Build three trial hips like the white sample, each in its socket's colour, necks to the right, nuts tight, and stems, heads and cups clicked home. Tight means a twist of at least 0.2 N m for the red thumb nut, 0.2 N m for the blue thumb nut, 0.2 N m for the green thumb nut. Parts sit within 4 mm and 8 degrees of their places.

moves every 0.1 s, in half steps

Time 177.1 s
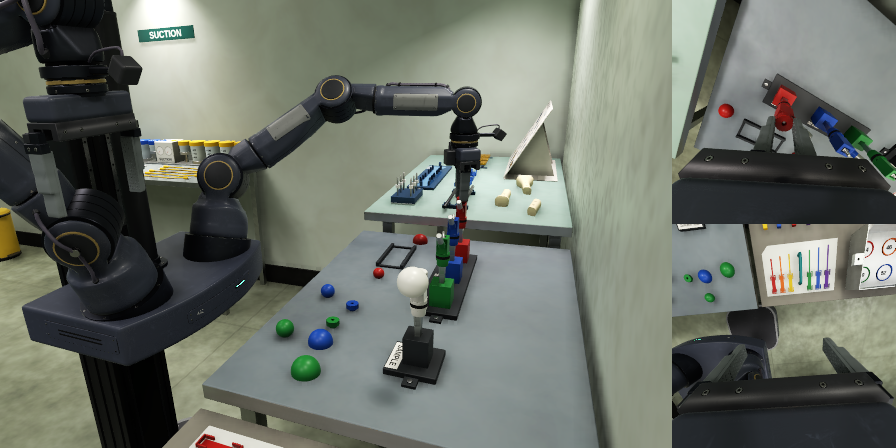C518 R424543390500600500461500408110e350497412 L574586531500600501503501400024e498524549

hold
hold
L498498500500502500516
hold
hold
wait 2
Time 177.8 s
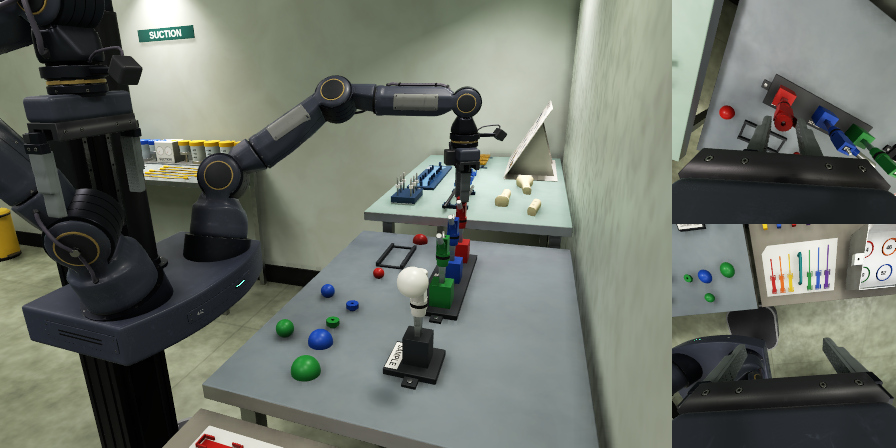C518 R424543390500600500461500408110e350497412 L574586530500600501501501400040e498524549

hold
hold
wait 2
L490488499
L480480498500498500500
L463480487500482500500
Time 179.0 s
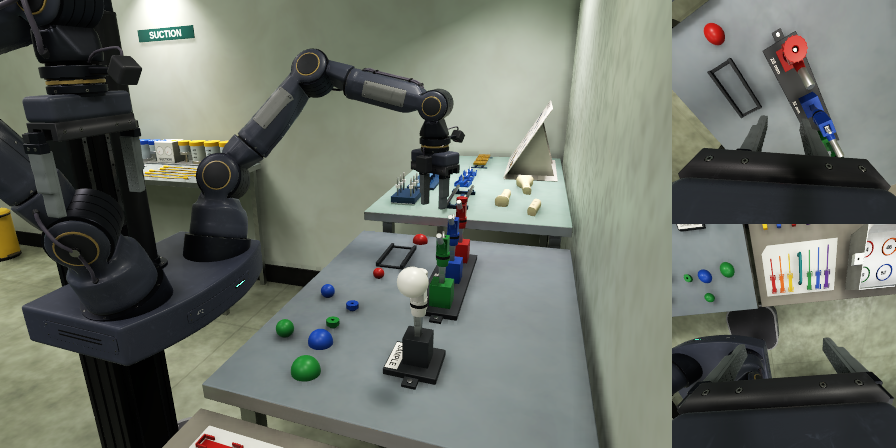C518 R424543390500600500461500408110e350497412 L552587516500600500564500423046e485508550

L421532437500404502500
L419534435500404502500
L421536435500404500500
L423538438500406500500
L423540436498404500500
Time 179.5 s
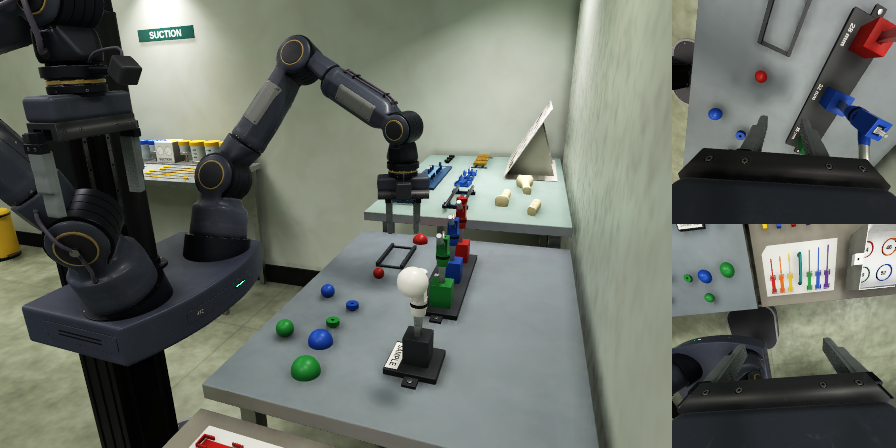C518 R424543390500600500461500408110e350497412 L533596501500600500600500491046e478500543

L423540436498404500500
L423538438500404500500
L425538440500406502500
L425542440498408502500
L430540442498414500500
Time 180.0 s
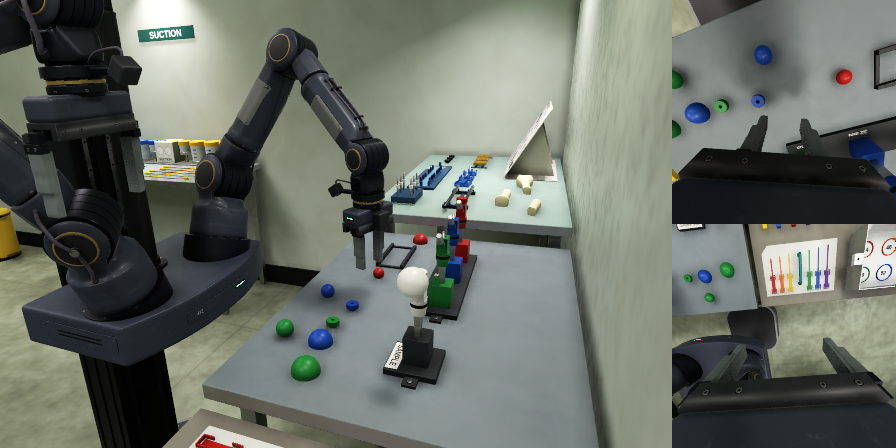C518 R424543390500600500461500408110e350497412 L511608482500600500565500576046e474497529

L440536451500426500500
L451532462500440500500
L472526478500464500500
L485520491500482502500
L494508500498494500500
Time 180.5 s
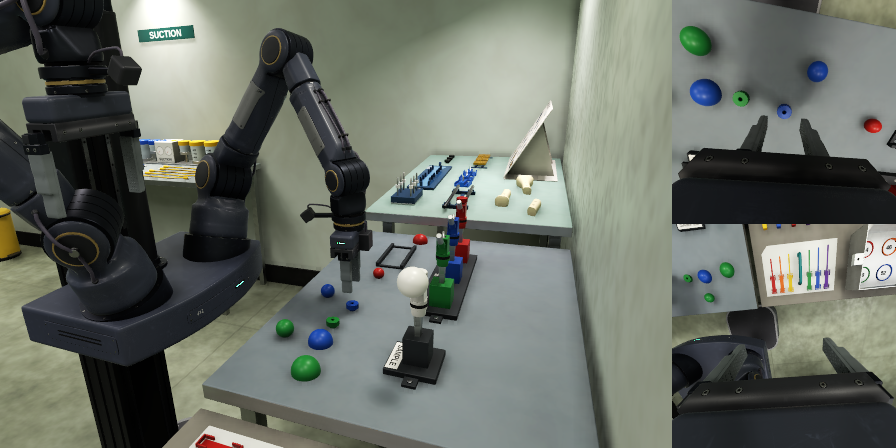C518 R424543390500600500461500408110e350497412 L503616475500600500532500595046e473498516

L498502502498498500500
hold
hold
hold
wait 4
L500506502
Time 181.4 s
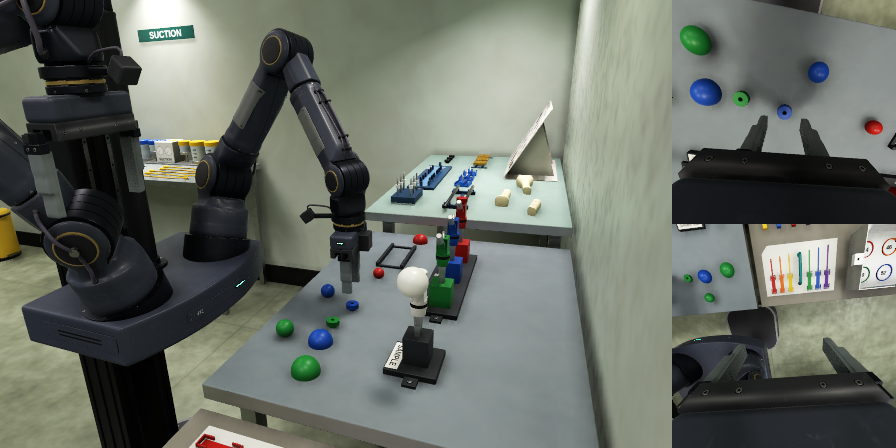C518 R424543390500600500461500408110e350497412 L503616475500600499532500595046e473498517

L502516502
L502530504502498500500
L500538504
L500538502
L500532502500500500460
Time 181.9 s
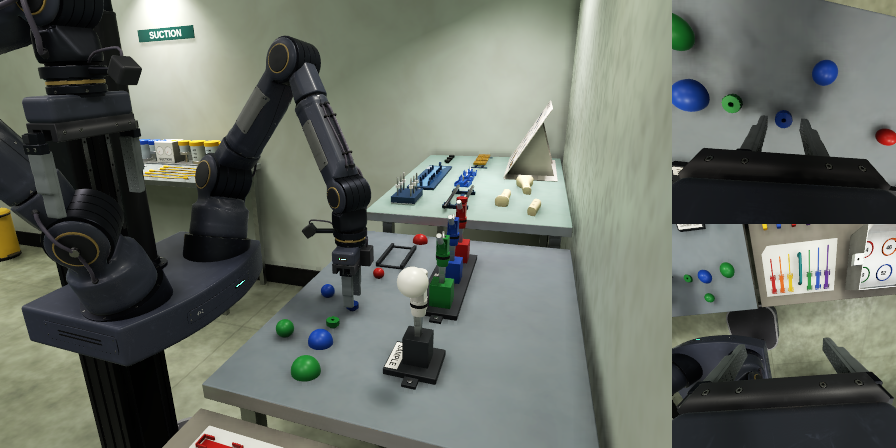C518 R424543390500600500461500408110e350497412 L503625475500600501531499595046e476502512

L500520502500500500460
L498512502498500500460
hold
L498500502500500500469
hold
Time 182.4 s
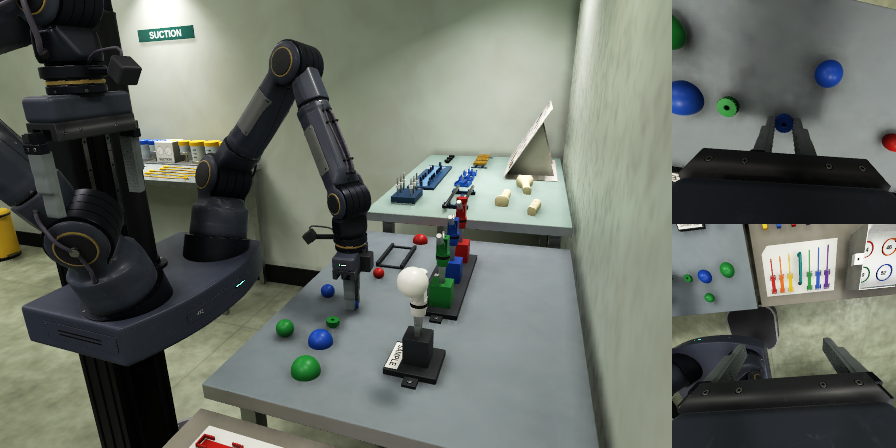C518 R424543390500600500461500408110e350497412 L503627475500600500531500595024e478503510

hold
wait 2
L500488502
L502472502500498500500
L509446507500484500500
L523428512500464500500e475472538
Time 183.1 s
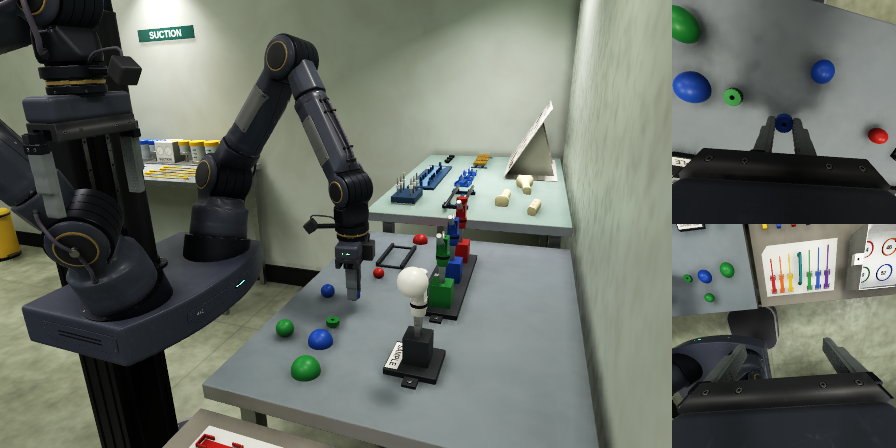C518 R424543390500600500461500408110e350497412 L505619476500600500522500597024e475500513

L541422519500436500500
L552428526500416500500
L560430529500404500500
L560440531500404500500
L560446529500406500500
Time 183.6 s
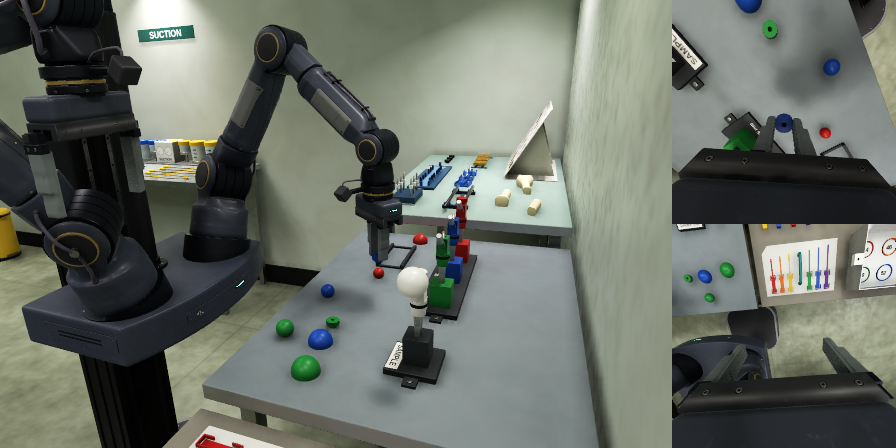C518 R424543390500600500461500408110e350497412 L520601482499600500445500583024e469495519

L562448529500404500500
L560452529500406500500
L560454529500406498500
L560456529500406498500
L560456529500404500500
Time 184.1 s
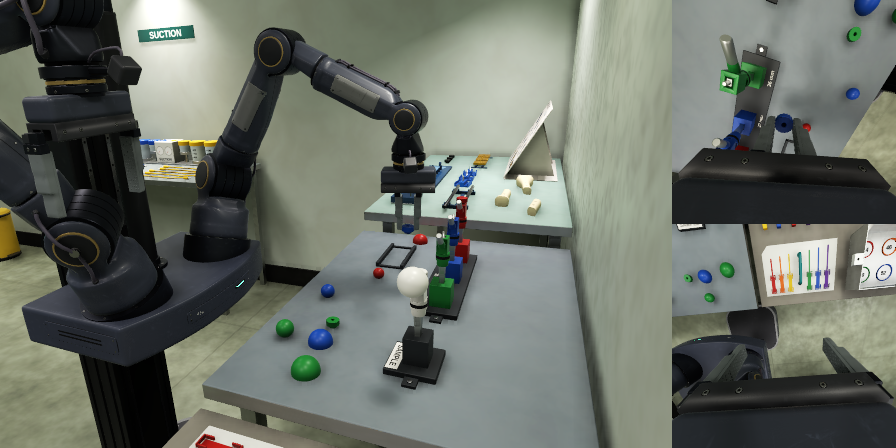C518 R424543390500600500461500408110e350497412 L536588490500600500400500510024e470496516

L560458531500402500500
L560460531500404500500
L562462531500404500500
L560468529500404500500
L558476529500408498500
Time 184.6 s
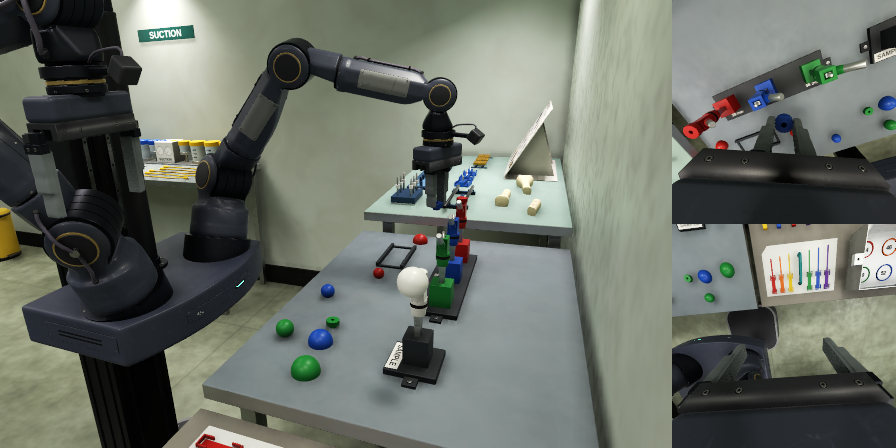C518 R424543390500600500461500408110e350497412 L553579497500600499430499429024e476502511

L554484526500414498500
L544500522500428500500
L535514519500444500500
L519522512500468498500
L506520504500488498500
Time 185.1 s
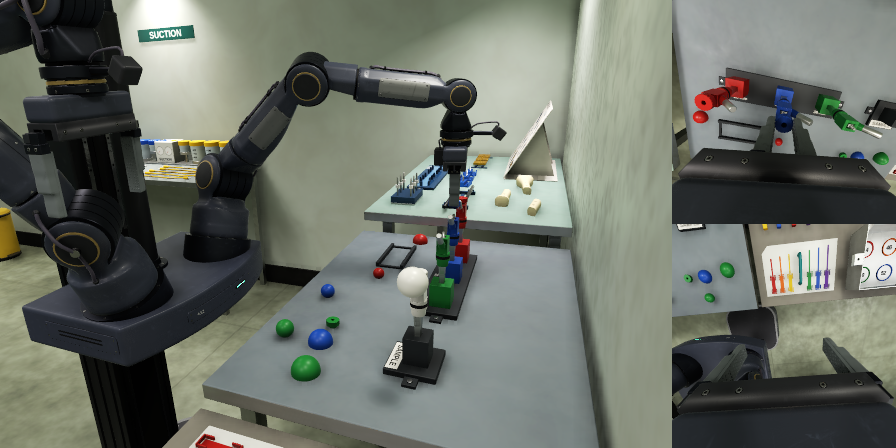C518 R424543390500600500461500408110e350497412 L562581502500600500473500404024e484510508

L500512502
hold
hold
hold
L496502500
L496506500
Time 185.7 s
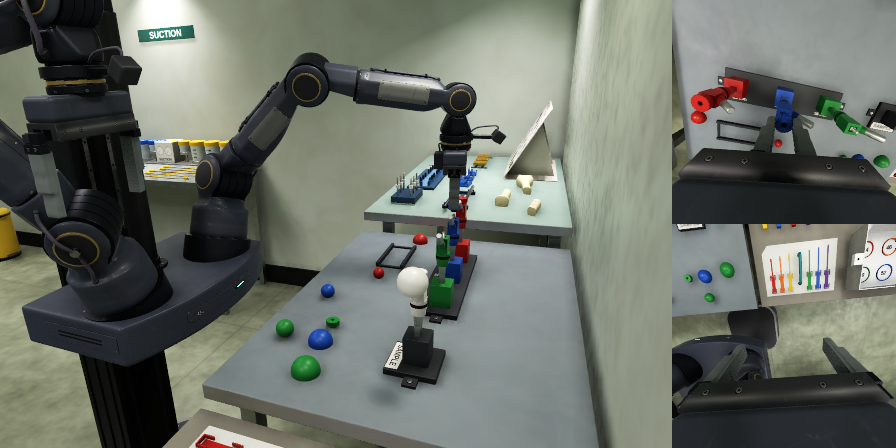C518 R424543390500600500461500408110e350497412 L562583502501600500474500404024e485511508

L498512502500500502500
L498516502
L498516502
L498510502
hold
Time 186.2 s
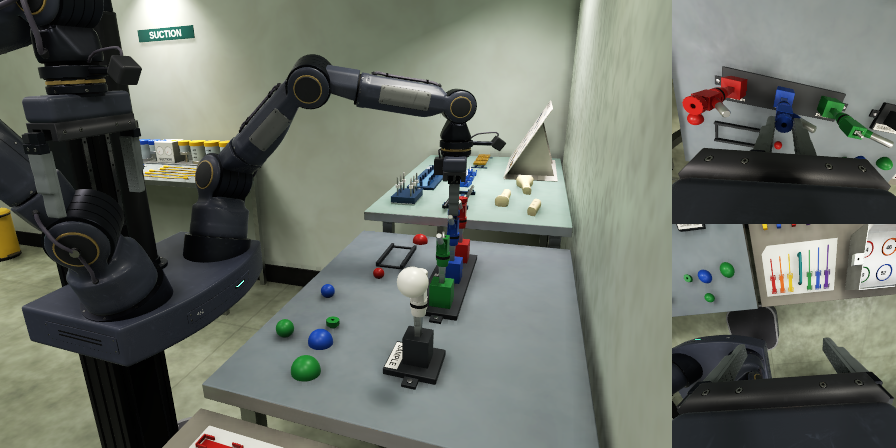C518 R424543390500600500461500408110e350497412 L562586502500600500474500404024e485512508

hold
hold
L498502502500546500500
L498502502500594500500
L498502502498616500500
L498502502498616500500
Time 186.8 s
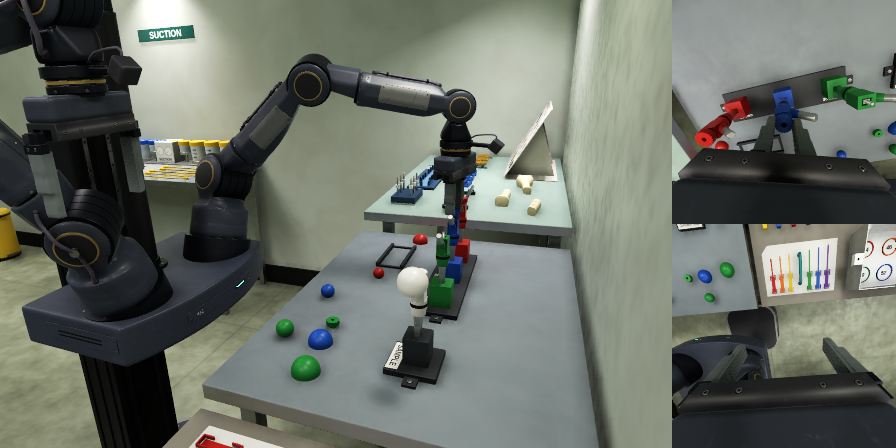C518 R424543390500600500461500408110e350497412 L562586502500600500427500431024e486511511

L498502500500616500500
L498502500500616500500
L498502500498616500500
L498502500498618500500
L498502500500618500500
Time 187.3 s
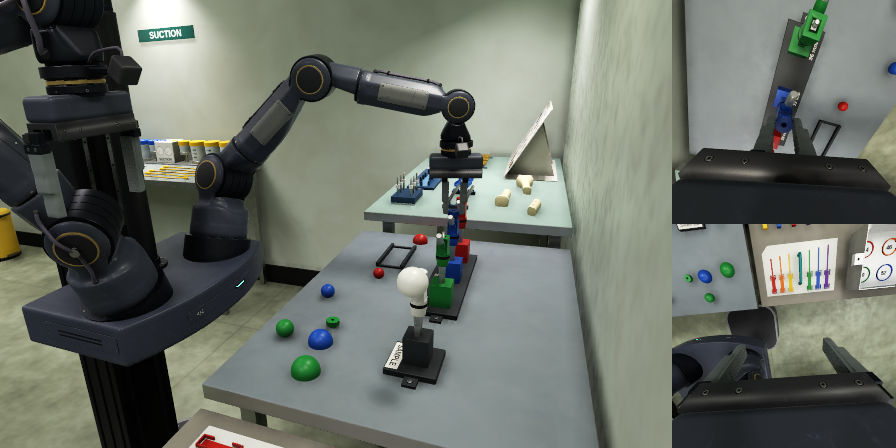C518 R424543390500600500461500408110e350497412 L562586502500600500405500530024e487510518

L498502500500618500500
L498502500500616500500
L496502500500618500500
L496502502498618500500
L496502502498618500500
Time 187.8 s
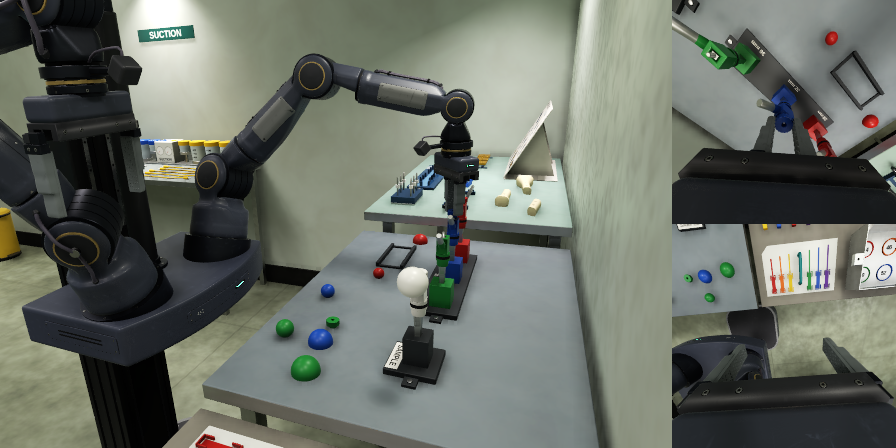C518 R424543390500600500461500408110e350497412 L562586502500600500480500598024e489510524

L496502500500618500500
L496502502500616500500
L496502502500618500500
L496502502500616500500
L496502502500616500500
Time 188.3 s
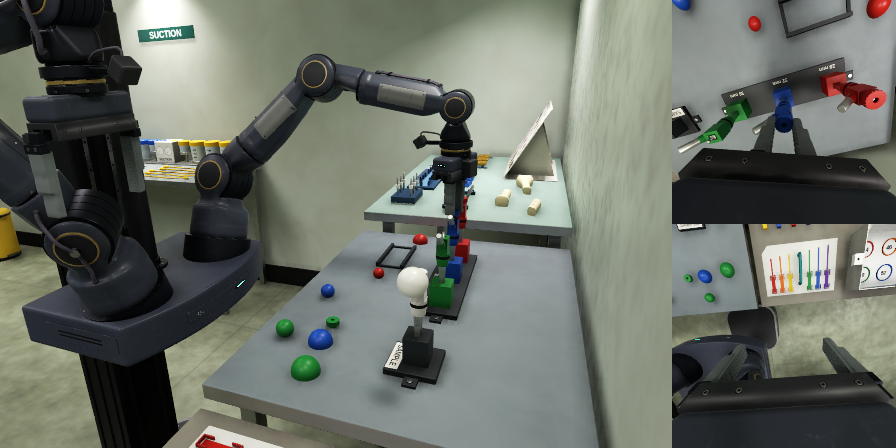C518 R424543390500600500461500408110e350497412 L562586502500600500576500565024e490511529

L498502502500616500500
L498502502500618500500
L498502502500616500500
L498502502500616500500
L498502502500616500500
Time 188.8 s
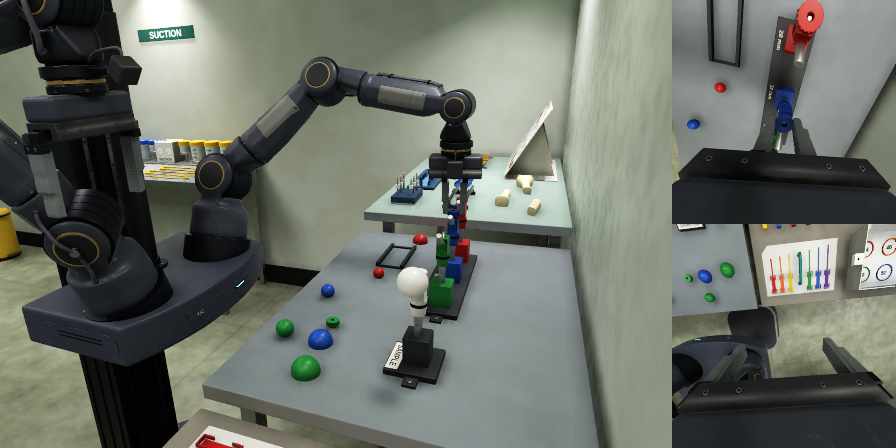C518 R424543390500600500461500408110e350497412 L562586502500600500593500464024e492513534

L498502502500616500500
L498502502500616500500
L498500502500616500500
L498500502500618500500
L498500502500616498500
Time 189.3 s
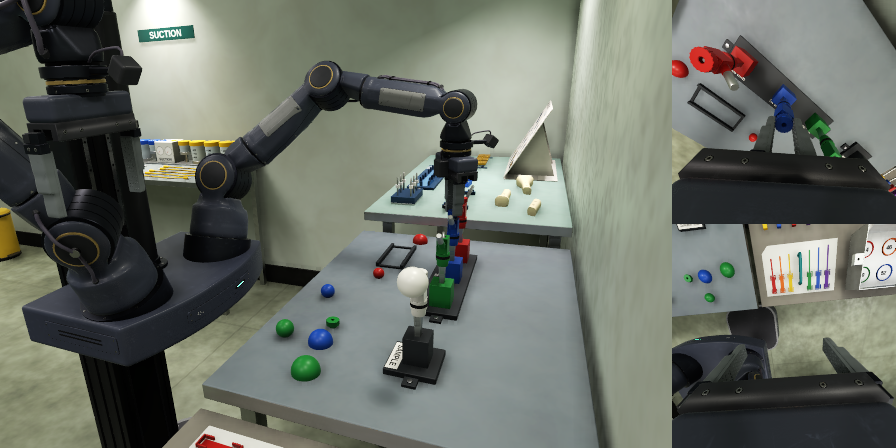C518 R424543390500600500461500408110e350497412 L562586502500600500524500403024e494515538

L498500502498608498500
L498500502498570500500
L498500500500526500500
hold
hold
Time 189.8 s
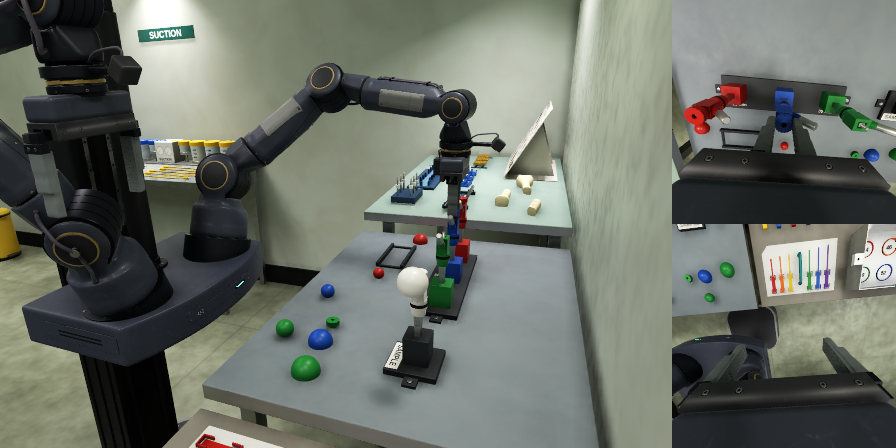C518 R424543390500600500461500408110e350497412 L562586502500600500462500407024e494517541

L498500502498500500510
L498500502500500500508
hold
hold
L500498500498494500500
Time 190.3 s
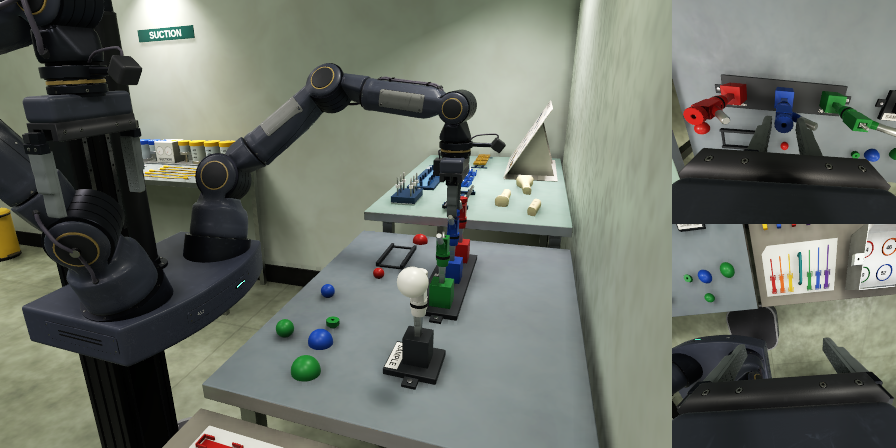C518 R424543390500600500461500408110e350497412 L562586502500600500462500408034e494517541

L500494500498472500500
L498492502500444500500
L498492502500416500500
L498496502500396500500
L498498500500388500500
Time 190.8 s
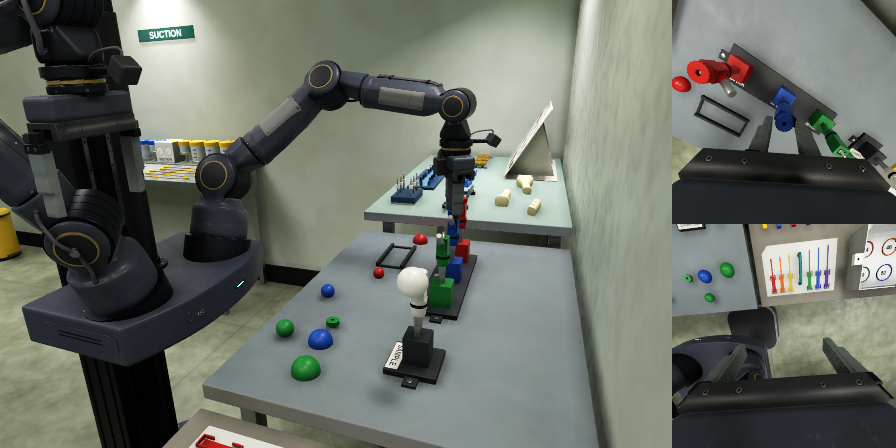C518 R424543390500600500461500408110e350497412 L562585502500600500521500402032e493515538

L498500500500386500500
L498498502500384500500
L498498502500386500500
L498498500500386500500
L498498500500384502500
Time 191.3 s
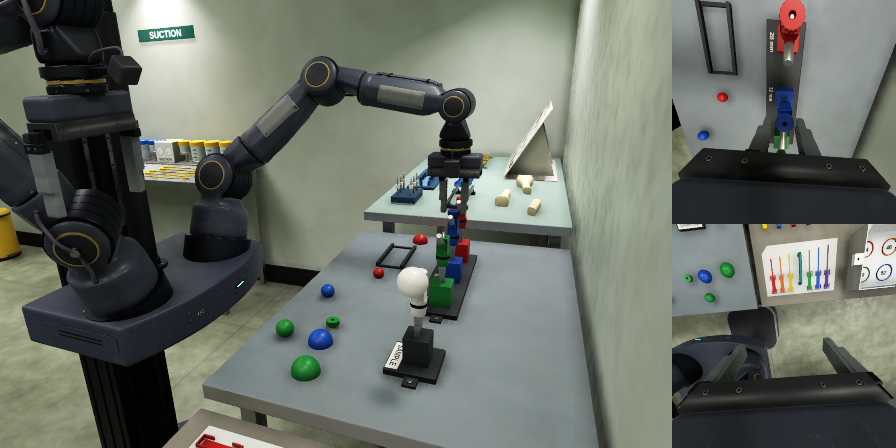C518 R424543390500600500461500408110e350497412 L562585502500600500595500469032e492512534

L498498502500384500500
L498500502500384500500
L498498502500384500500
L500498500500386500500
L500498502500386500500
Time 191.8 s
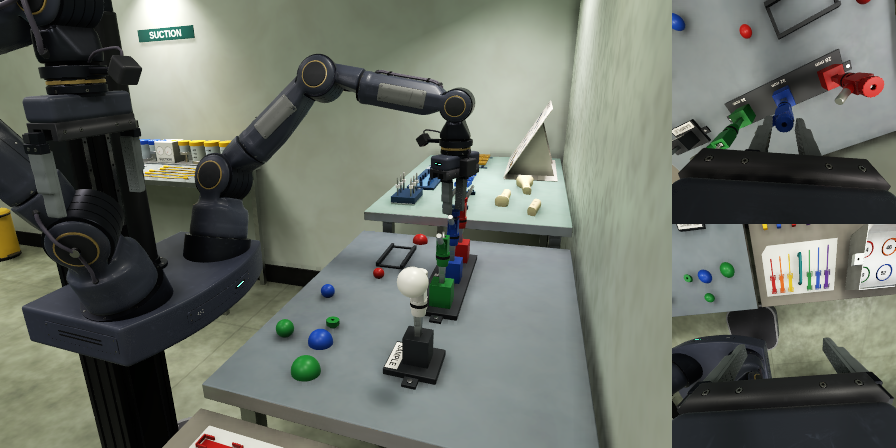C518 R424543390500600500461500408110e350497412 L562585502500600500572500569032e490511529

L498500502500386500500
L498500502500384500500
L498498500500384500500
L498498500500386500500
L498498502498384500500
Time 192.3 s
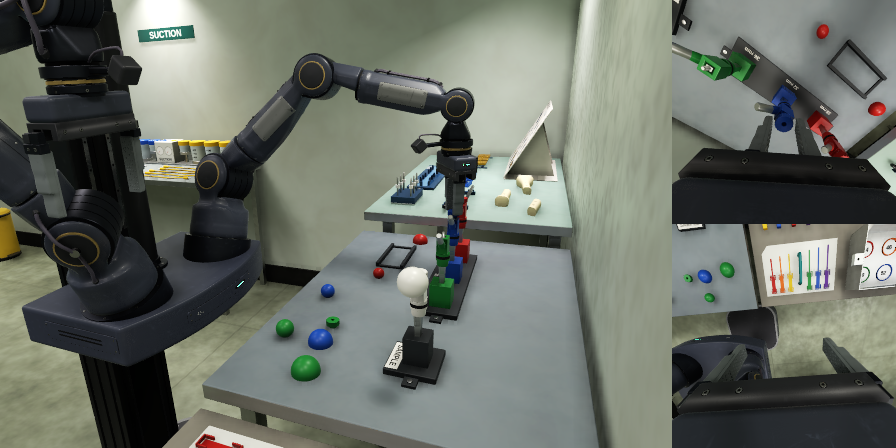C518 R424543390500600500461500408110e350497412 L562585502500600500474500597032e488510523

L498500502498386500500
L498500502500386500500
L498498500500386502500
L498498500500384500500
L498498502500384500500
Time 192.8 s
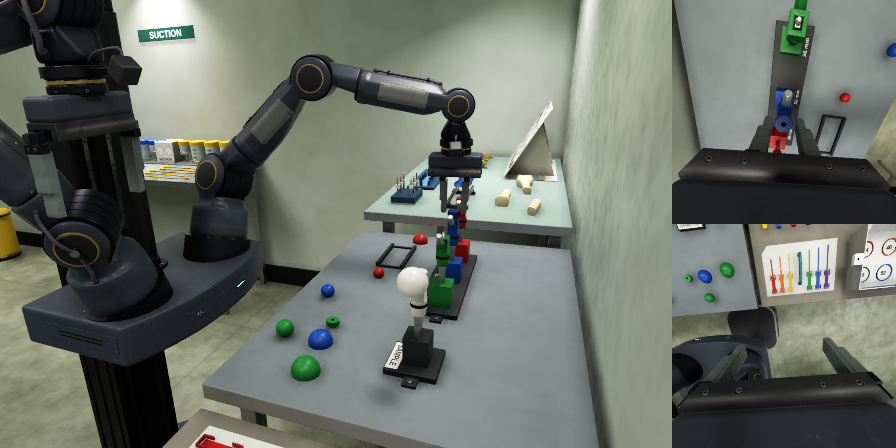C518 R424543390500600500461500408110e350497412 L562585502500600500403500523032e487509518

L498498502500386500500
L500498502500386500500
L500500500500388500500
L498500502500386500500
L498500502500386500500
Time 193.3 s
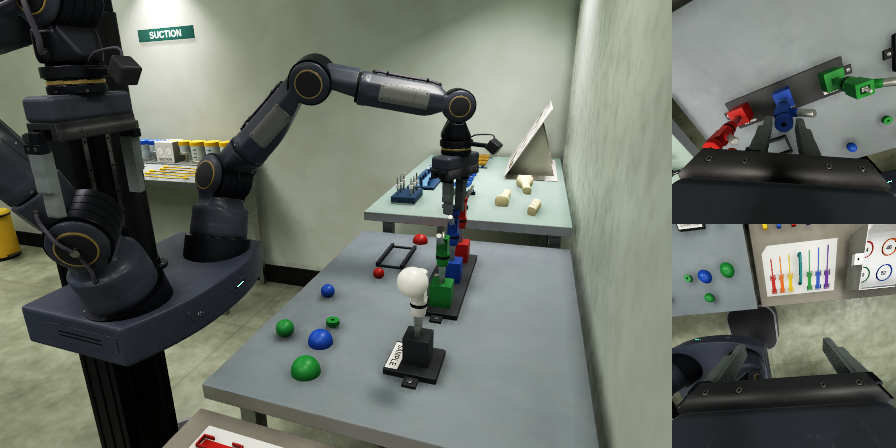C518 R424543390500600500461500408110e350497412 L562585502500600500432500427032e486510511

L498502502500404500500
L498506500500428500468
L498506502500460500500
Le501506488
hold
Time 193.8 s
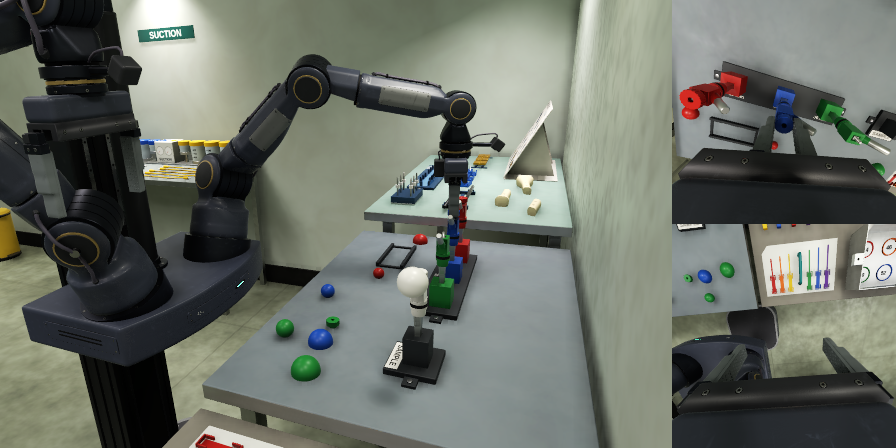C518 R424543390500600500461500408110e350497412 L562586502500600500481500402025e485512507

L500498500500508500500
L500498502500548500500
L498498502500592500500
L498498502500612498500
L498498500500616500500
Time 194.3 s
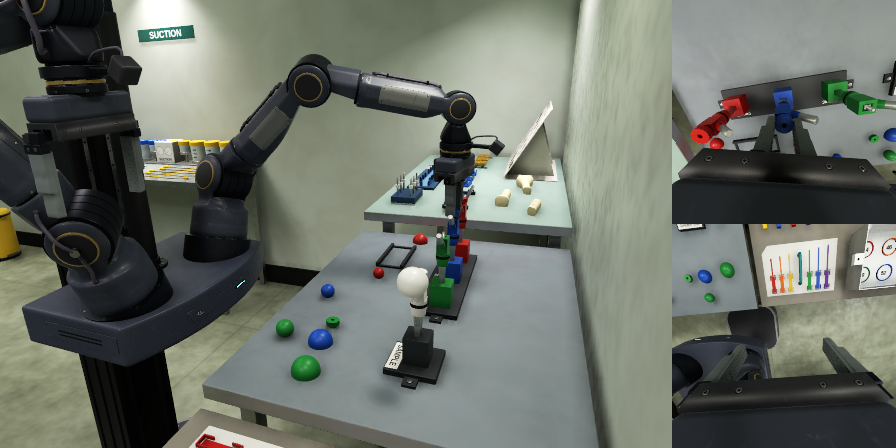C518 R424543390500600500461500408110e350497412 L562586502500600500432500426025e486511510

L498498500500618500500
L498498500498618500500
L498498500498616500500
L498498500500616500500
L498498500498616500500
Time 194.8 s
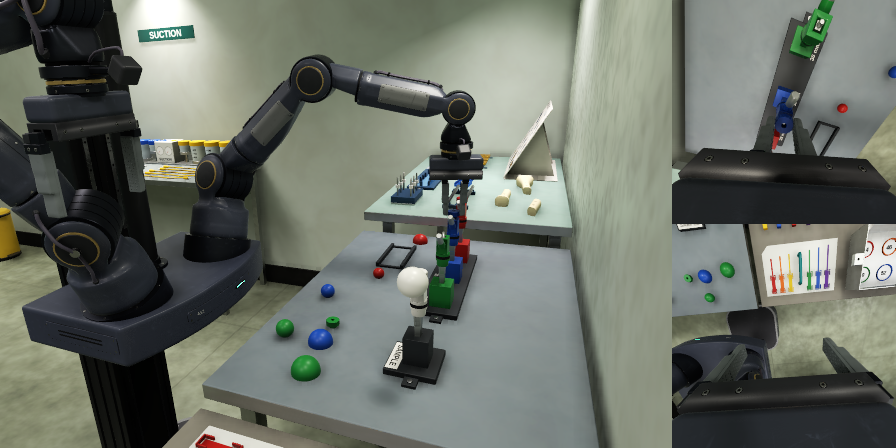C518 R424543390500600500461500408110e350497412 L562587502500600500403500526025e487510517

L498498500498616500500
L496498500498618500500
L496498500498616500500
L496498500500614500500
L496498500500618500500
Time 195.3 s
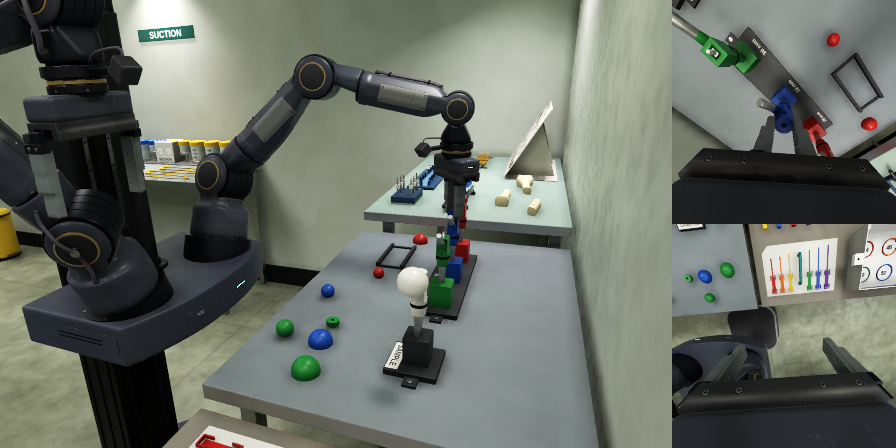C518 R424543390500600500461500408110e350497412 L562587502500600500477500597025e489510523

L496498502498618500500
L496498502498618500500
L496498502500616500500
L496498502500618500500
L496498502500616500500
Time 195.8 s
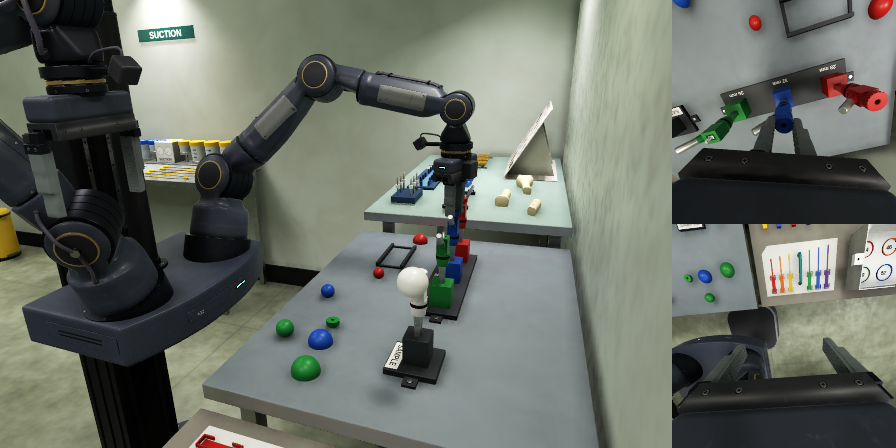C518 R424543390500600500461500408110e350497412 L562587502500600500576500565025e490511529

L496498502500616500500
L496498502500616500500
L498498502500616500500
L498498502500618500500
L498498502500618500500
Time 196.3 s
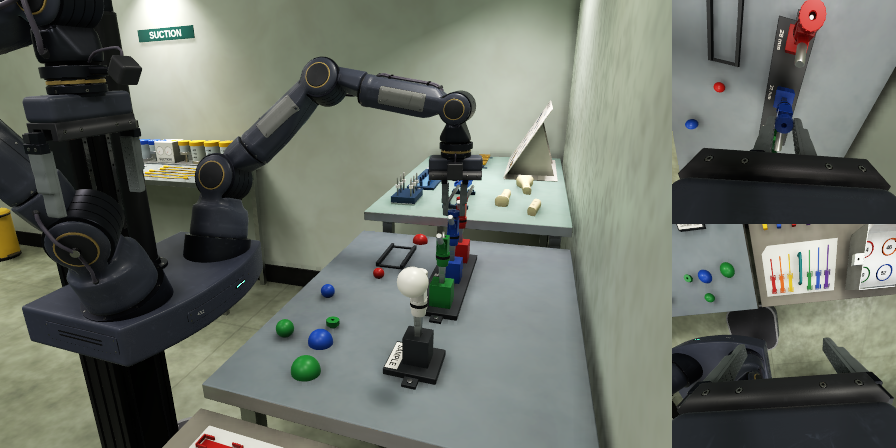C518 R424543390500600500461500408110e350497412 L562587502500600500594500465025e492513534

L498498502500618500500
L498498502500616500500
L498496502500614500500
L498496502500618500500
L498496502500610500500
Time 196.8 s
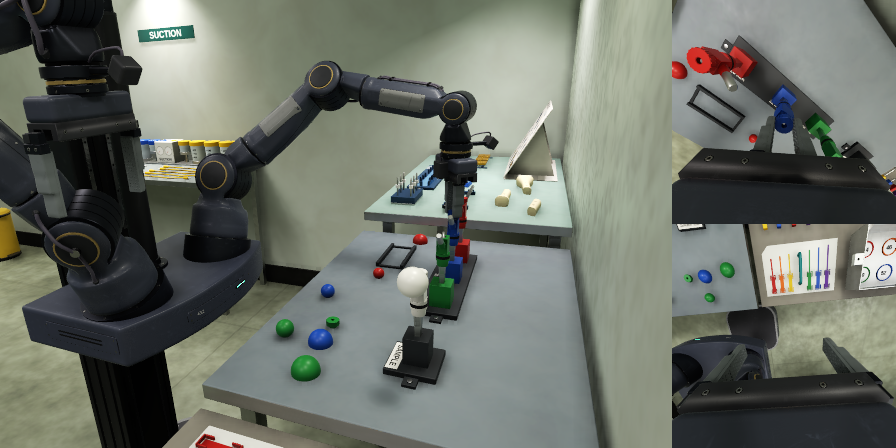C518 R424543390500600500461500408110e350497412 L562587502500600500512500401025e494515539

L498496502500602500500
L498496502500572500500e507512515
L500496502500532500500
hold
hold
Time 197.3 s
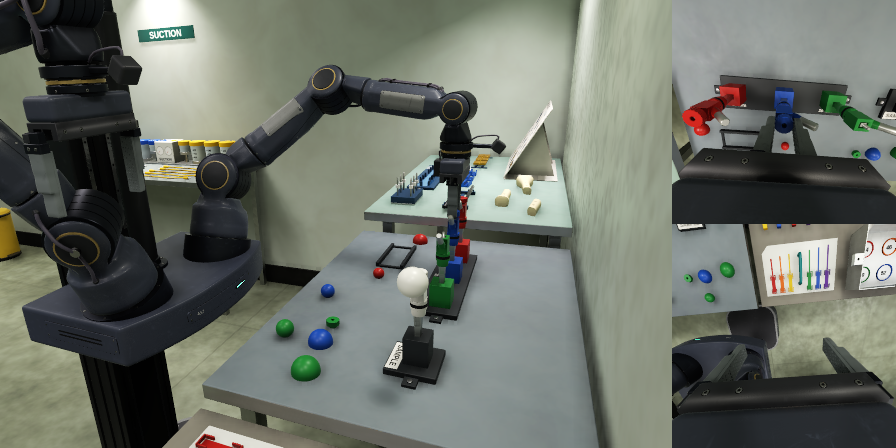C518 R424542390500600500461500408110e350497412 L562587502500600500461500408025e495518541

L498496500500500498510
L498496500500500498508
hold
hold
L498498502500498500500
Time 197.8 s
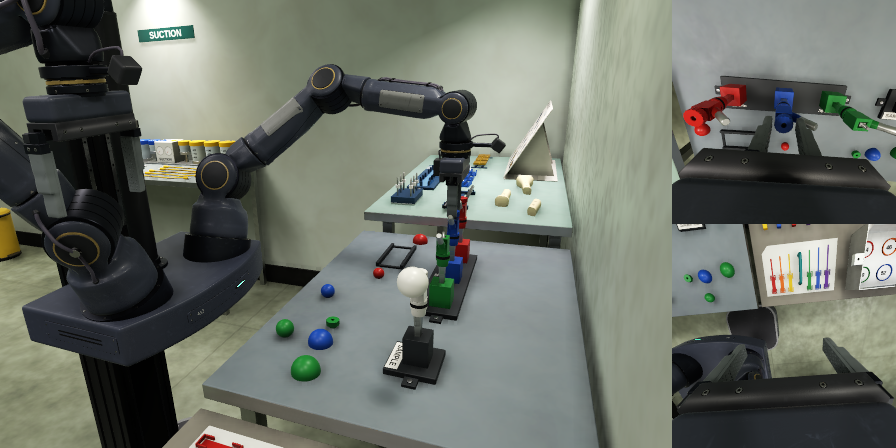C518 R424543390500600500461500408110e350497412 L562586502500600500461500408033e495517541

L498496502500480500500
L498488502500452500500
L498488500500424500500
L498494500500400500500
L498498502500388500500
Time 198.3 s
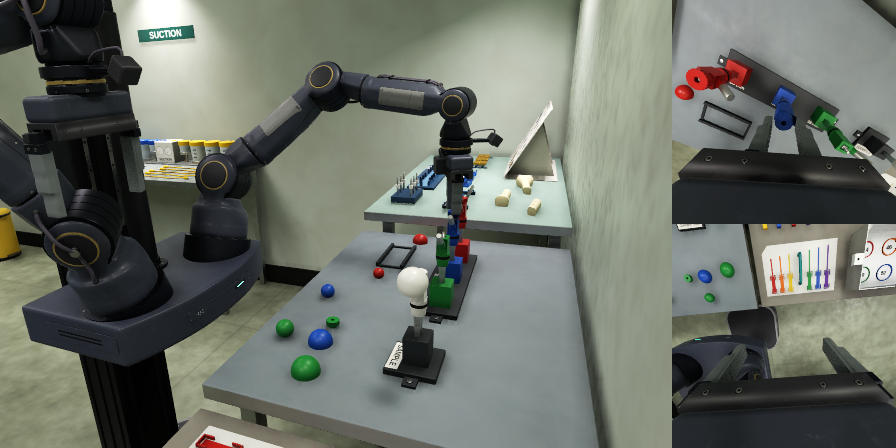C518 R424543390500600500461500408110e350497412 L562585502500600500513500401033e494515539

L498498502500386500500
L498498502500384500500
L498498500498384500500
L498498500498384500500
L498498500500386500500
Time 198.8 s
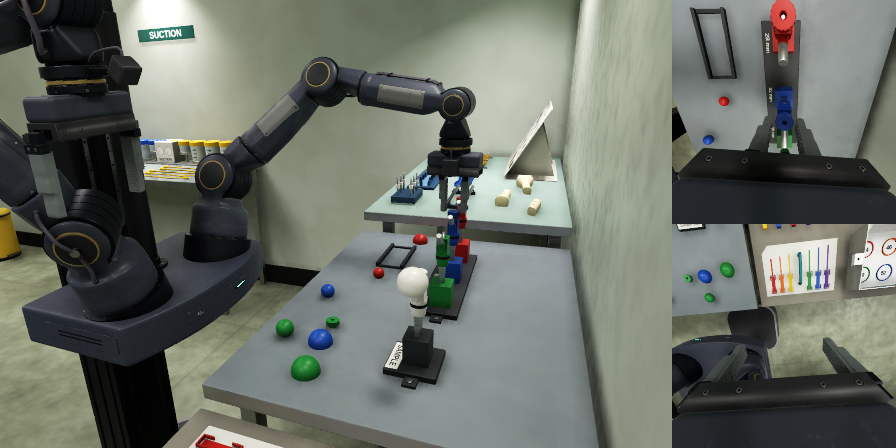C518 R424543390500600500461500408110e350497412 L562585502500600499588499453033e492513535

L500498502500384502500
L500498502500386502500
L498500502500384500500
L496500500500386500500
L498498502500384500500
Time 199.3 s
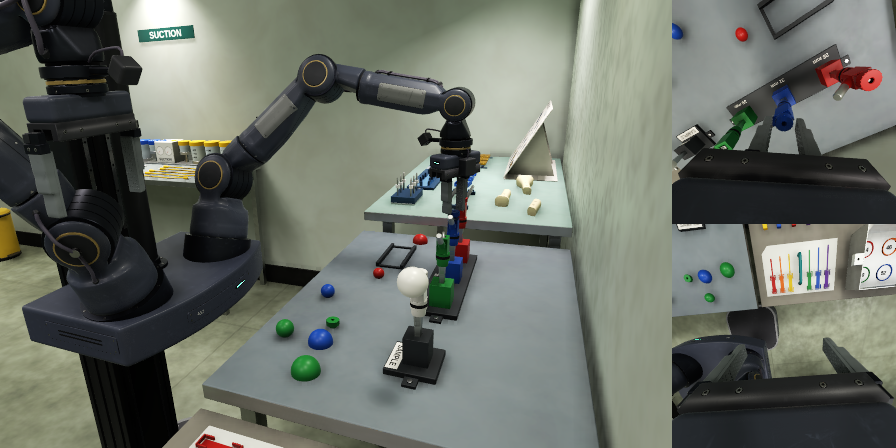C518 R424543390500600500461500408110e350497412 L562585502500600499577500564033e490511530

L500498502500386500500
L498498500500384500500
L498498500500386500500
L498498500500384500500
L498498502500384500500
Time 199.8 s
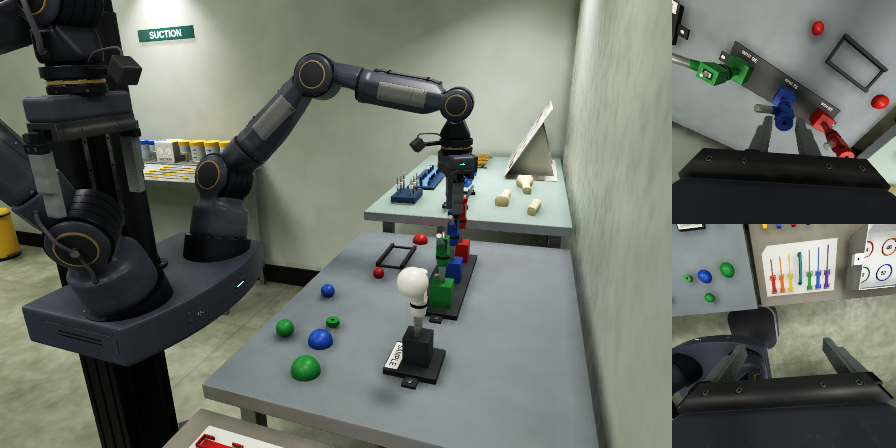C518 R424543390500600500461500408110e350497412 L562585502500600500481500598033e488510525

L498500502498386500500
L498500502498388500500
L498498502500386502500
L498498500500384502500
L500498500500384500500
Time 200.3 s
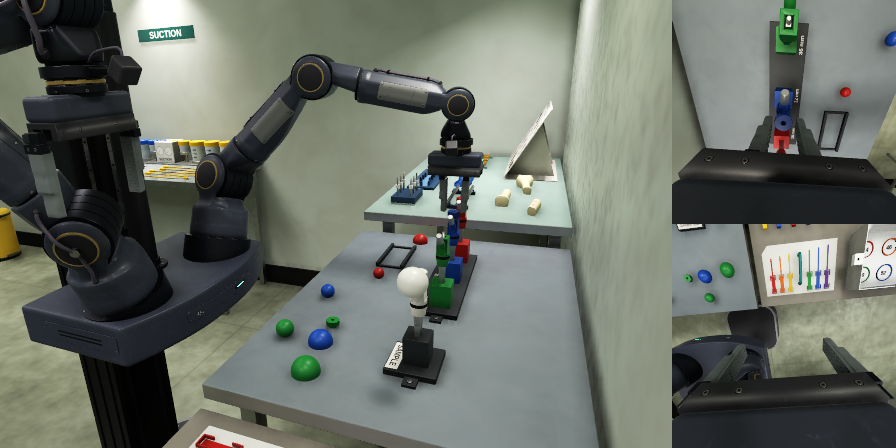C518 R424543390500600500461500408110e350497412 L562585502500600500405500532033e487510519

L498498502500384500500
L498500502500384500500
L498500502500384500500
L498498500500386500500
L498498502500386500500
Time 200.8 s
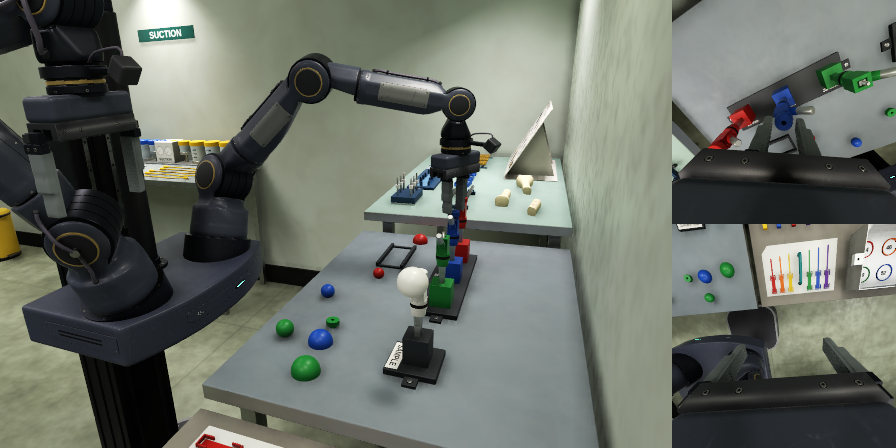C518 R424543390500600500461500408110e350497412 L562585502500600500426500432033e486510513

L498502502500398500500
L498508502500420500467
L500506500500450500500e500508480
L500502502500480500500
hold
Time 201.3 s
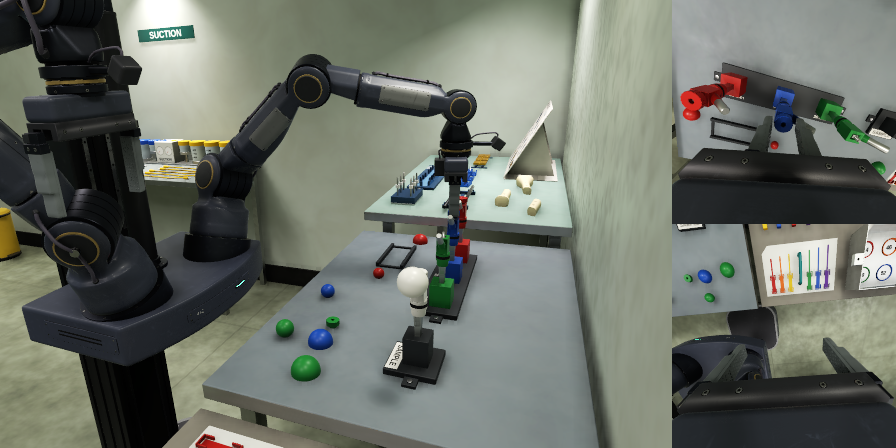C518 R424543390500600500461500408110e350497412 L562586502500600500480500402032e485511508

hold
hold
hold
L498498502500534498500
L498498502500582498500
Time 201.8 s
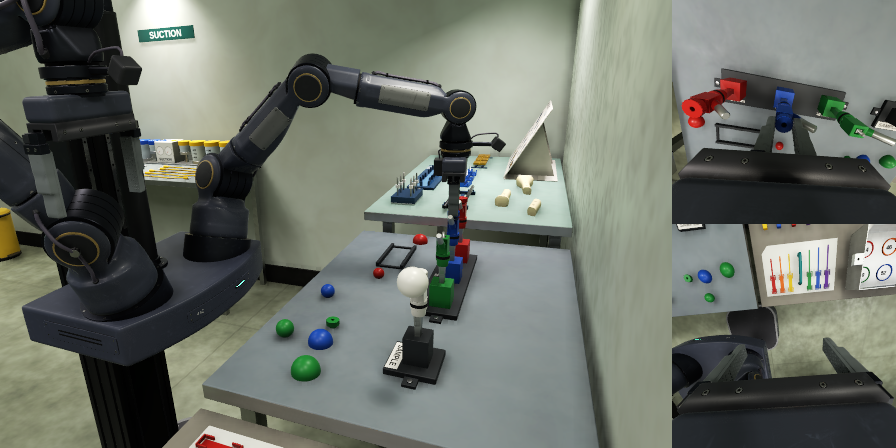C518 R424543390500600500461500408110e350497412 L562586502500600500463500407024e485511508

L498498502500610500500
L498498500500616500500
L498498500500614500500
L498498500500616500500
L498498502500616498500
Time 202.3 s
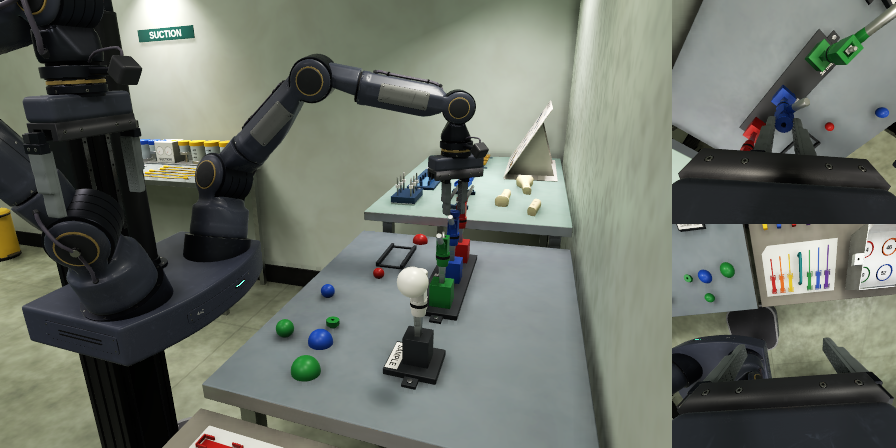C518 R424543390500600500461500408110e350497412 L562586502500600500401500488024e487510515

L498498502498618498500
L498498500498618500500
L498498500500614500500
L498498500500616498500
L498498500500616500500
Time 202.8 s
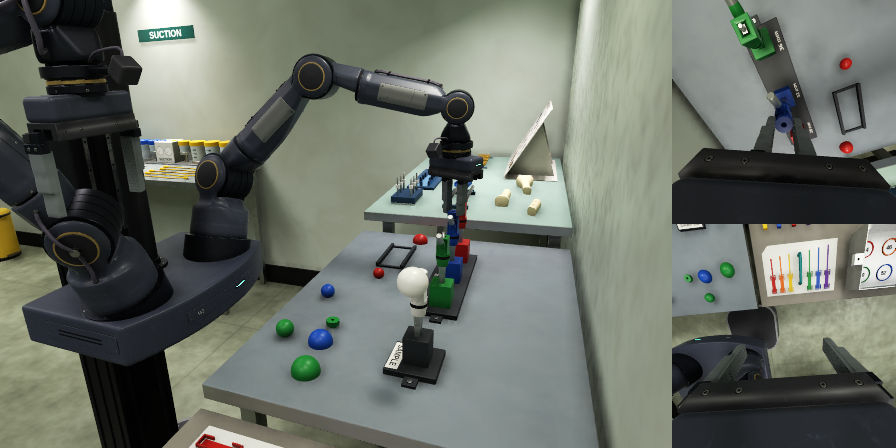C518 R424543390500600500461500408110e350497412 L562586502500600500443500582024e488510521

L498498500500616500500
L496498502498616500500
L496498502498616500500
L498496502500618500500
L498496502500618500500
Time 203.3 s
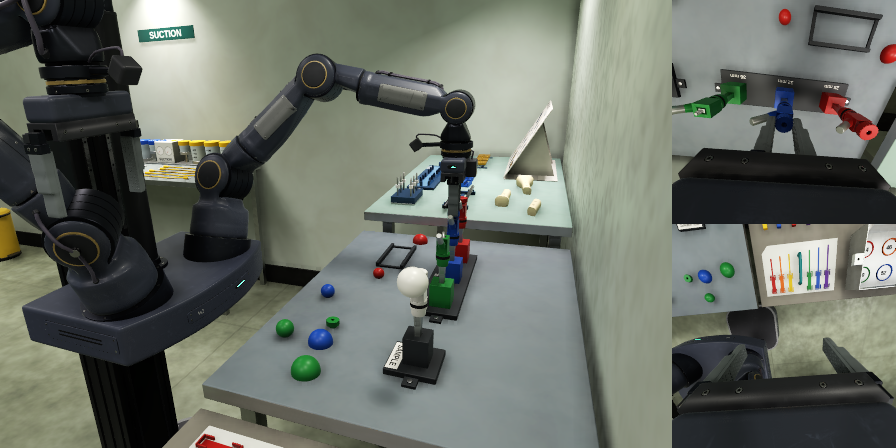C518 R424543390500600500461500408110e350497412 L562586502500600500546500589024e490510527

L498496502500616500500
L498496502500616500500
L498496502500614500500
L498496502500614500500
L498496502500616500500
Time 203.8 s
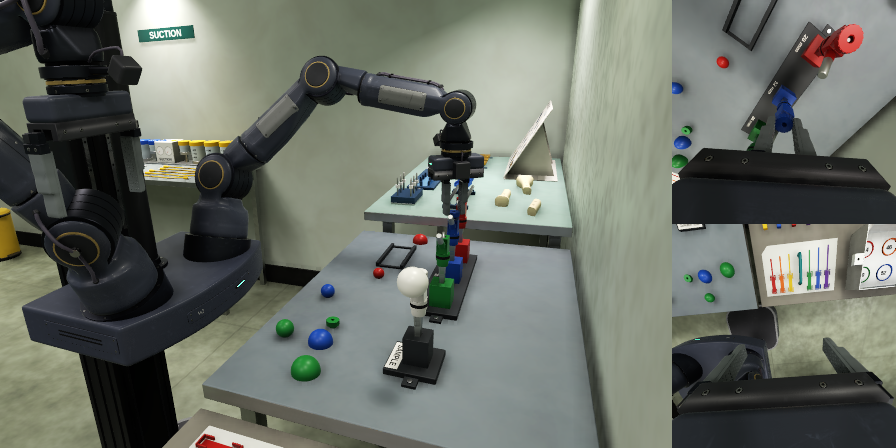C518 R424543390500600500461500408110e350497412 L562586502500600500599500512024e491512533

L498496502500616500500
L498496502500616498500
L498496502500616498500
L498496502500618500500
L498496502500614500500
